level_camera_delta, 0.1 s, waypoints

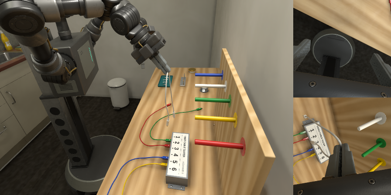R 46 251 580, 58 81 -13, 79 -59 -18, 2. L -55 378 1008, 0 100 0, 2 0 -100, 110. Base. Camera 604, -5 53 85, 100 9 0

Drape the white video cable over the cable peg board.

R505501499500500500498 L500500500 B500500500
